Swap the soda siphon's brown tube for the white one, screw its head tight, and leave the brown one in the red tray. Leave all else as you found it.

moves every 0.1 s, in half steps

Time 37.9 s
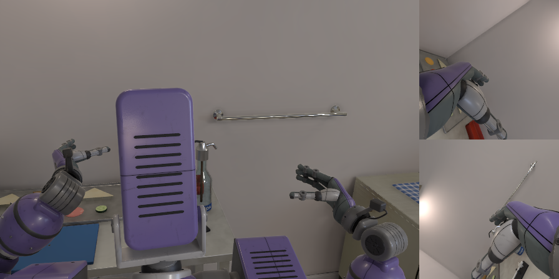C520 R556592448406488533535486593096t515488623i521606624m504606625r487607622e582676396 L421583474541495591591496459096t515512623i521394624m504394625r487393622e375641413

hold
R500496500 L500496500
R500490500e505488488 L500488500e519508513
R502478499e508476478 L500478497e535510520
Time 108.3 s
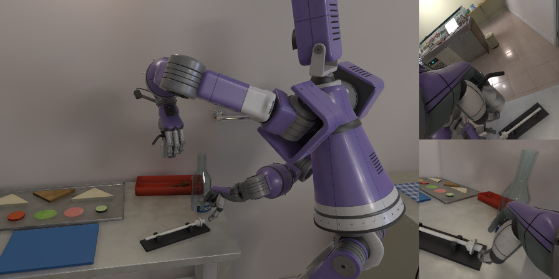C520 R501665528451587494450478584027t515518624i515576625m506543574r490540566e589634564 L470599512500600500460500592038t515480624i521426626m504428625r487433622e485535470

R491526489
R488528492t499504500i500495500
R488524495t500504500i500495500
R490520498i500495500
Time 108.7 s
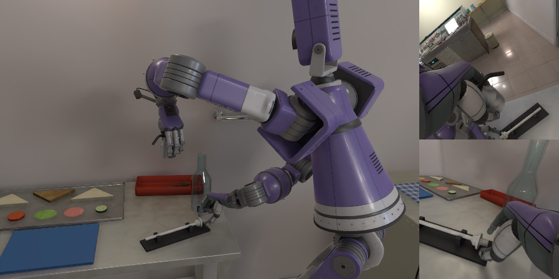C520 R499670526450586494450477583019t515523624i515570625m507543574r490540566e589634562 L470599512500600500460500592038t515480624i521426626m504428625r487433622e485535470

Rt500504500i500495500
Rt500504500i500495500
Rt500504500i500495500
Rt500504500i500495500
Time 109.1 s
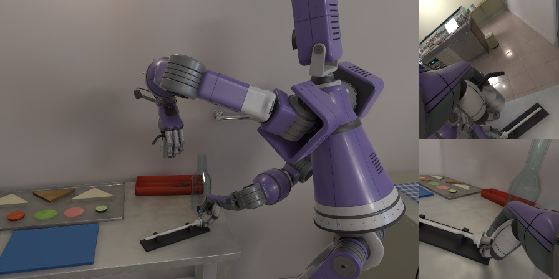C520 R498672526450586494449477583011t515527624i515564625m507543574r490540566e588634561 L470599512500600500460500592038t515480624i521426626m504428625r487433622e485535470

Rt500504500i501495500
Rt500504500i501495500
Rt500504500i501495500
Rt499504500i500495500
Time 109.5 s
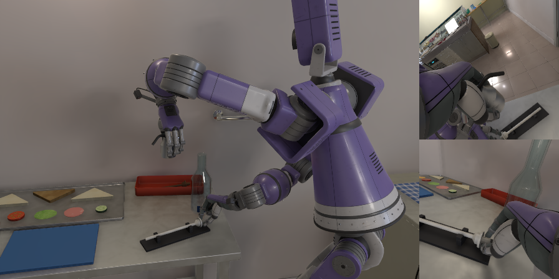C520 R498672526450586494449477583004t516532625i516559626m507543574r490540566e588634561 L470599512500600500460500592038t515480624i521426626m504428625r487433622e485535470

Rt500501500i500499500
Rt500508498i501491497m500500499r500500499
Rt502516494i503484493m500500497r500500497
Rt502521492i504479491
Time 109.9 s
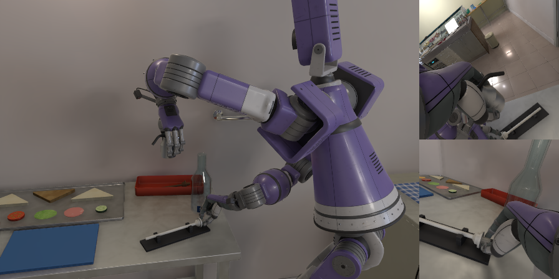C520 R498672526450586494450477583002t515533624i516557625m507544573r490540565e588634561 L470599512501600500460500592038t515480624i521426626m504428625r487433622e485535470

Rm500500497r500500497
Rt502521492m500500497r500500497
Ri504480491m500500497
Rm500500497r500500497
hold
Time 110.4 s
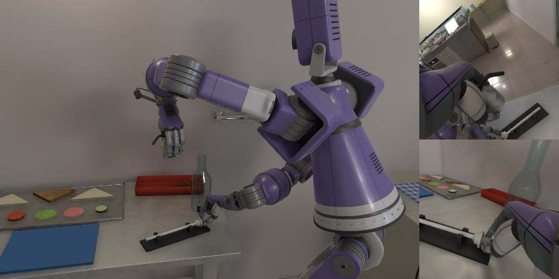C520 R498672526450586494450477583001t515534624i516557625m507544568r490540561e588634561 L470599512500600500460500592038t515480624i521426626m504428625r487433622e485535470

R500494500i504479491m500500497r500501497
R500486500
R500472500e492496509
R500460500502498499500m500500497r500501498
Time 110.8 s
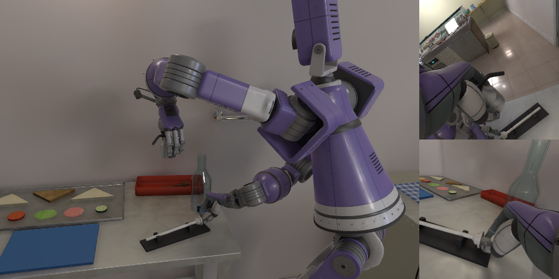C520 R498669526450586494450477583001t515534624i516557625m507544566r490541558e588634562 L470599512501600500460500592038t515480624i521426626m504428625r487433622e485535470

R500450500504492499500
R502444499509486498500
R502442499516480500500m500501499r500501499
R500440500520474499500e482486534
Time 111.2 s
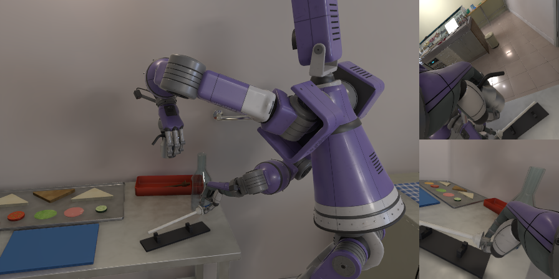C520 R498657526451587495442472576001t515534624i516557625m507544563r490542556e586633566 L470599512500600500460500592038t515480624i521426626m504428625r487433622e485535470

R501442502523472499500e478482542
R500440503523472499500e478478542
R500440506523470499500e478476542
R500440506526470499500e475474542
